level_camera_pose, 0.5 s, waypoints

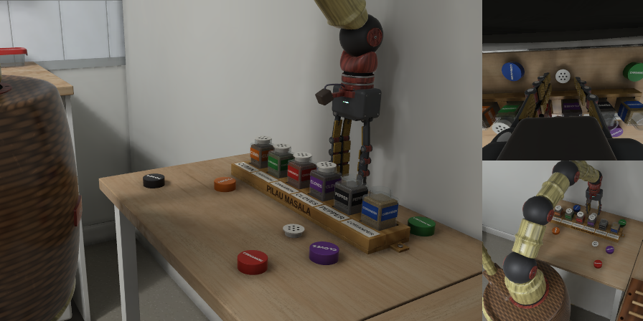R 231 358 1036, 0 100 0, 51 0 -86, 53. Base. Camera 416, 0 31 95, 100 -1 0
R558590509500600500551500414053 B500500500

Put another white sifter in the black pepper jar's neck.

R558596509501600500551500414053
